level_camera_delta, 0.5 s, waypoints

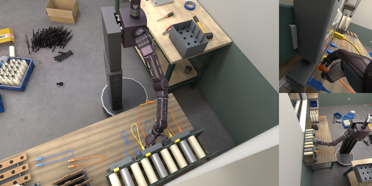R 191 1414 355, 17 92 -35, -90 0 -43, 19, tips 7 26 103, 20 58 105, 4 59 105, -9 36 47, -18 36 43. Base. Camera 2232, 7 87 49, 100 -8 0

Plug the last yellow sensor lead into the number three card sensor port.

R474457556501473500502t504496501i499498500m501498499r500498506l501498505 B500500499
